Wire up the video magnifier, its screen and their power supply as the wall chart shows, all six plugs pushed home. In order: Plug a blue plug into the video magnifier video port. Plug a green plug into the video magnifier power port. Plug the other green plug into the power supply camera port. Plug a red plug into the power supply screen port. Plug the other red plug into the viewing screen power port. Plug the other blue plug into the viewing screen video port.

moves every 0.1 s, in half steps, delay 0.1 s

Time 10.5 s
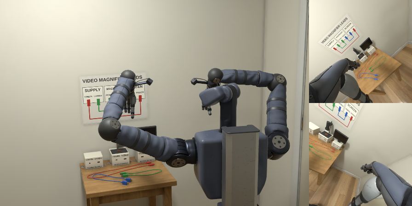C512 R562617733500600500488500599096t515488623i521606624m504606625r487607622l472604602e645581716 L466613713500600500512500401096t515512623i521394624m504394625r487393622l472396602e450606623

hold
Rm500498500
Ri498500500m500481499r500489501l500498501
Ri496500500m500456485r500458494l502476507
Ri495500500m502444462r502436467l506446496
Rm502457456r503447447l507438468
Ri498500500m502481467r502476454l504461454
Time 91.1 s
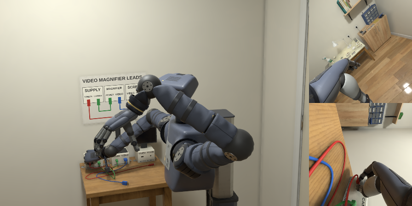C512 R393708795476561576403488479000t512535624i516555625m507545563r490543556l478542551e493635779 L467598536500600500599500513096t515512623i521394624m504394625r487393622l472396602e557591520

R501498496t505521492i503482492
Rt505519493i503483493m500501499r500501499
Rt505516495i503486494
Rt505519494i503483493
Rt506521493i504481492
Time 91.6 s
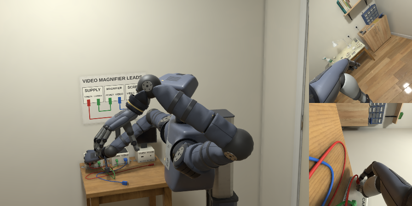C512 R393708795476560576403488479001t512535624i516556625m507545562r490544556l478542550e493635779 L467598536500600500599500513096t515512623i521394624m504394625r487393622l472396602e557591520

Rt506524491i504478490
R499500496t506527489i503475488
R496502501
R495500509t507521493i502481492
R499498504t503507498i502492497
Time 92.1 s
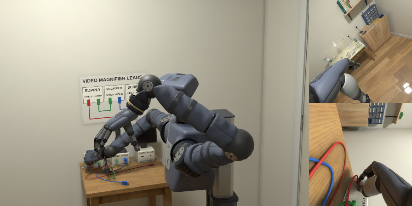C512 R393709794475561576403488478000t511535624i516555625m507545562r490544556l478542550e492635779 L467598535500600500599500513096t515512623i521394624m504394625r487393622l472396602e557591520

R500498500t501500500i503501500
Rt500499500i503502500
Rt501498500i503503500
Rt501497499i501504500
Rt502494499i499507500m500499505r500498504l501498504
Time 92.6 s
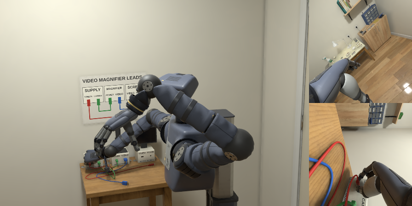C512 R393708794475561576403488479005t511532625i519558625m507545562r490544556l478542550e492635779 L467598535500600500599500513096t515512623i521394624m504394625r487393622l472396602e557591520

Rt503496499i497506500m500499506r500497506l500499503
Rt502498500m500497508r500496505l501498506
Ri497502500m500499507r500499505l500499503
R501498496t501501500m500500506r500500504l501498503
R503496493t501501500m500500502l501499503
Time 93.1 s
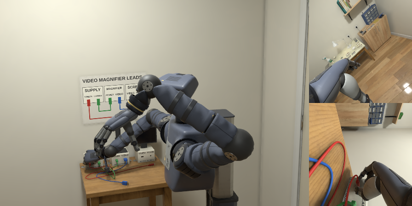C512 R393708794475561576403488479011t514528624i516565625m507543571r490540562l478539556e492635779 L467598535500600500599500513096t515512623i521394624m504394625r487393622l472396602e557591520

R506486487500502500500m500500502r500500502
R509476478500504500500r500500502
R514460472500512500500
R524446474500522500500l500501501
R545444489500530500500
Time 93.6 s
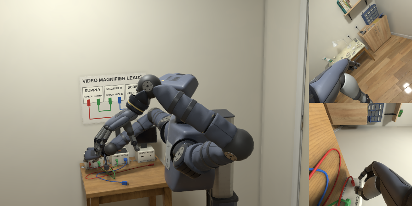C512 R396701789480561577402487485010t515529624i515565625m507543574r490540566l479538559e494634780 L467598535500600500599500513096t515512623i521394624m504394625r487393622l472396602e557591520

R566454506500534498500
R579470516500536498500
R586486521500538500500
R588498523500538500500
R588502521500538500500
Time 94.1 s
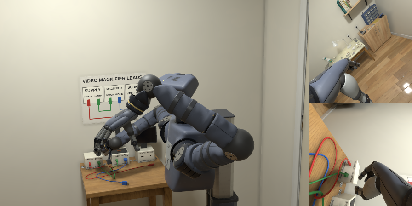C512 R416693792506561579402488517010t515529624i515565625m507543574r490540566l479539560e502630781 L467598535500600500599500513096t515512623i521394624m504394625r487393622l472396602e557591520

R588504521500538500500e529498504 Le502500500
R588506521500538500500
R586508521500536500500
R588514523500536498500
R586516523500538498500
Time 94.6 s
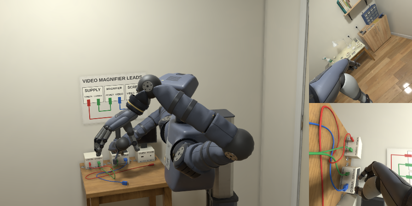C512 R441694797531562572413487548010t515529624i515565625m507543574r490540566l479539560e510628782 L467598535500600500599500513096t515512623i521394624m504394625r487393622l472396602e557591520

R586518521500538498500
R586520523500538500500
R586524523500536500500
R585530524500536500500
R580532520500534500500e514502500
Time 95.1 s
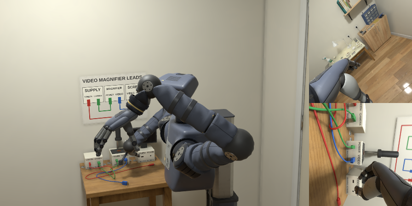C512 R466700802554562557435488575010t515529624i515565625m507543574r490540566l479539560e516626782 L467598535500600500599500513096t515512623i521394624m504394625r487393622l472396602e557591520

R571532517500530498500e514504500
R559530515500526498500
R542522512500518500500
R525516506500512500500
R512508502
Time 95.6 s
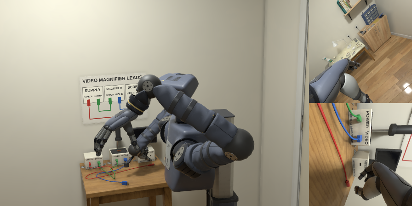C512 R482707806566562543454488588010t515529624i515565625m507543574r490540566l479539560e519626782 L467598535500600500599500513096t515512623i521394624m504394625r487393622l472396602e557591520

R504502501500502500500
hold
R500500500
hold
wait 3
L500496500
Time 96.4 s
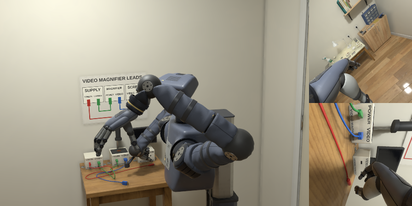C512 R483708806567562542456488589010t515529624i515565625m507543574r490540566l479539560e519626782 L467598535500600500599500513096t515512623i521394624m504394625r487393622l472396602e557591520

R500502500e490494502 L500490500e500492500
Re484488500 L500484500e500486498
Re482484501 L500482500e500480498
Re480484501 L500478500e500476500
Re476480500 L500472500e500472500
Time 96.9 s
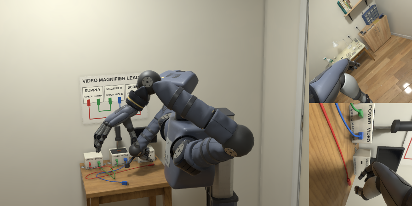C512 R483708806567562542456488589010t515529624i515565625m507543574r490540566l479539560e516624782 L467594535500600500599500513096t515512623i521394624m504394625r487393622l472396602e557588520

Re474478500 L500468500e500468500
Re469476499 L500466500e500466500
Re467476499 L500464500e500464500
Re465476497 L500460500e500460500
Re461474496 L500458500e500458500
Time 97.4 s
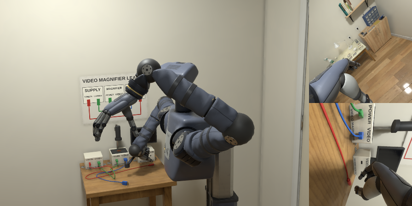C512 R483708806567561542456488589010t515529624i515565625m507543574r490540566l479539560e509618782 L467585535500600500599500513096t515512623i521394624m504394625r487393622l472396602e557579520

Re461476496 L500458500e500458500
Re463478494 L500456500e500458500
Re462478492 L500456500e500456500
R500500500e460478490 L500456500e500456500
Re460480490 L500458500e500458500
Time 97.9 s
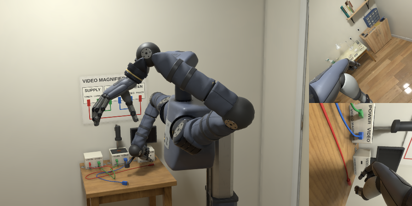C512 R483709806567561542456488589010t515529624i515565625m507543574r490540566l479539560e499611780 L467573535500600500599500513096t515512623i521394624m504394625r487393622l472396602e557568520

Re464482489 L500458500e500460500
Re466484489 L500460498e500460500
Re468484487 L500464500e500462498
Re470486486 L500466500e502466498
Re476490487 L500470500e500470498
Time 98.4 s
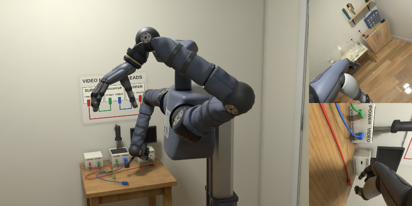C512 R483709806567561542456488589010t515529624i515565625m507543574r490540566l479539560e489606777 L467562535500600500599500513096t515512623i521394624m504394625r487393622l472396602e557557520

R500498500e482492491 L500474500e500474500
Re487492492 L500478500e500478500
Re489494494 L500482500e500482500
L502488500e500488500
L502494500e502494500
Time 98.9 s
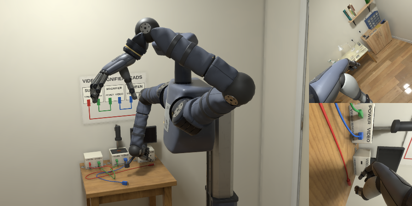C512 R483708806567562542456488589010t515529624i515565625m507543574r490540566l479539560e484604775 L467556535500600500599500513096t515512623i521394624m504394625r487393622l472396602e556550520

L500496500
hold
hold
R502510502500498500500
R507522503500496500500
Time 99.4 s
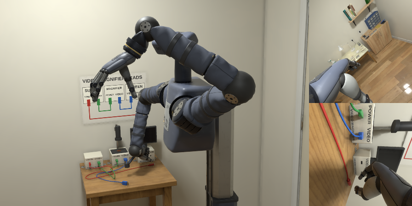C512 R483709806567562542456488589010t515529624i515565625m507543574r490540566l479539560e483604774 L467555535500600500599500513096t515512623i521394624m504394625r487393622l472396602e557549520

R506532501500496500500e499528492
R504536501500496500500e503534491
R504530501e505528493
R502520500
hold
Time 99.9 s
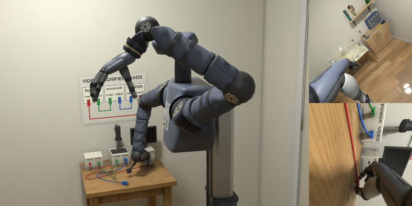C512 R484717807566561544453488587010t513529624i515565625m507543574r490540566l479539560e482611772 L467555535500600500599500513096t515512623i521394624m504394625r487393622l472396602e557549520

Rt503499501
Rt504498501
R500504502t503503501i500496500
hold
Rt504504500i500495500
Rt504506500i500495500
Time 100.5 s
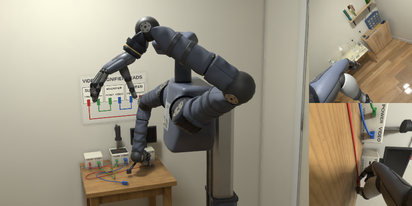C512 R484717807566561544453488587007t511531624i515562625m507543574r490540566l479539560e482612771 L467555535500600500599500513096t515512623i521394624m504394625r487393622l472396602e557549520

Ri500495500
Rt504505500i501495500
Rt504501500i500497500
Rt504506498i501494498m500500499r500500499
Rt505511497i502490496m500500497r500500497l500500497
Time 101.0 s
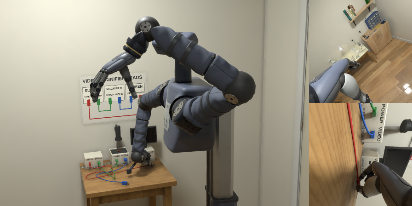C512 R484717807566561544453488587002t511534625i516558626m507543574r490540566l479539560e482612772 L467555535500600500599500513096t515512623i521394624m504394625r487393622l472396602e557549520

Rt505515496i502487495
R502498500500498500500t504513496m500500497r500500497l501500497
R502492498500496500500t504513496i502487495m500500497r500500497l501501498
R502482500500488500500t503511497i502489496m500500497l501501498e520486513
R502472500500478500500t502507498i501493497m500500497r500500497l500500498e529472520
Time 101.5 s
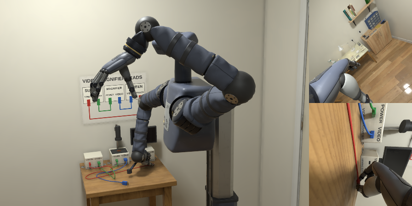C512 R485717807565561545452488587000t512536624i516557625m507543570r490540562l479540556e483611772 L467555535500600500599500513096t515512623i521394624m504394625r487393622l472396602e557549520

R504466497500472500500t502506498i501493498m500500497r500500497l500500498e529470520
R503466495500466500500i501494498m500500497l500500498
R504474497500472500500m500501498r499501498
R502490500500486500500t501509498i501492498m500501498l500501499
Rt501507498i501494498l500501499
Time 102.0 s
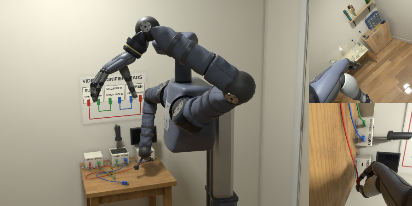C512 R485709807552561560432488572001t513535624i516557625m507544566r490540559l479540553e490604777 L467555535500600500599500513096t515512623i521394624m504394625r487393622l472396602e557549520

R498500500r500501499
Rr500501500
Rm500500501l500500501
hold
R502498500500494500500
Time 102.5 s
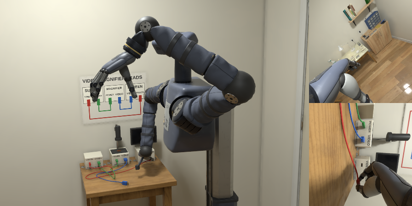C512 R485708807551561560431488571001t512535624i516557625m507545565r490542558l478541553e491604777 L467555535500600500599500513096t515512623i521394624m504394625r487393622l472396602e557549520

R504492497500486500500
R508486497500476500500
R512484496500468500500
R517486495500464500500i501493498
R521490495500462500500i501494498e528490508
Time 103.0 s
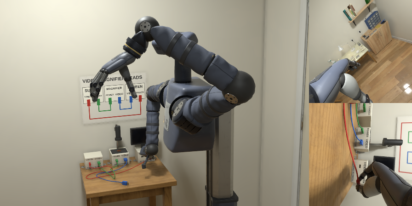C512 R486706806538561570418488556001t512535624i516557625m507545566r490542558l478541553e494601778 L467555535500600500599500513096t515512623i521394624m504394625r487393622l472396602e557549520

R520496497500462500500e525496506
R517504505500462500500t501508498i501492498
R510508513500462500500t501506498i501494498m500500499l501500499 L500500500
R507508517500462500500t501507498i501493498l501500500
R505506517500462500500t501506499
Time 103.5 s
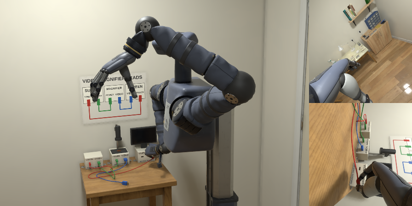C512 R489706808511561579403488523001t512535624i516557625m507545565r490542558l478541553e499600780 L467555535500600500599500513096t515512623i521394624m504394625r487393622l472396602e557549520

R503506518500462500500i501494498m500500501
R501506518500462500500e512510500
R501506520500462502500t501507498e514512500
R503504520500464500500
R500504516500470500500
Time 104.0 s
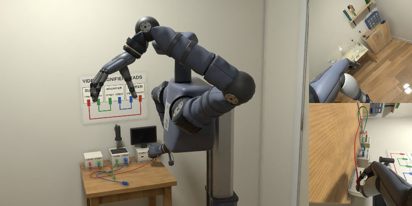C512 R488707813483560578401488488001t512535624i517557625m507545566r490542558l479541553e501603779 L467555535500600500599500513096t515512623i521394624m504394625r487393622l472396602e557549520

R498504512500478500500
R498502510500486500500
R500500510500492500500
hold
hold
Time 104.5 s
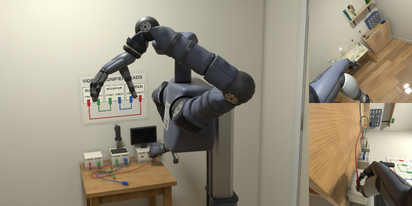C512 R488708816471560574405488472001t512535624i516558625m507545566r490542558l479541553e502606779 L467555535500600500599500513096t515512623i521394624m504394625r487393622l472396602e557549520

hold
hold
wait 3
R497502505500498500500t501507498i501492498
R493502509500496500500t501508497i501491497m500500499
R493502509t501509497m500500498r500501499l500500499
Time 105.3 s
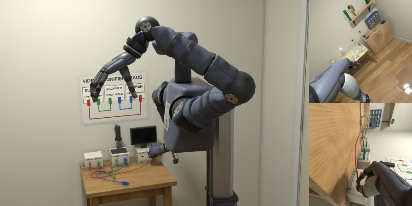C512 R487708817470560574405488472001t512535624i516558626m507545566r490542558l479541553e502606779 L467555535500600500599500513096t515512623i521394624m504394625r487393622l472396602e557549520

R495502509r500501498
R497500507498500500500m500500498l500500498
R499500506
R499498504
hold
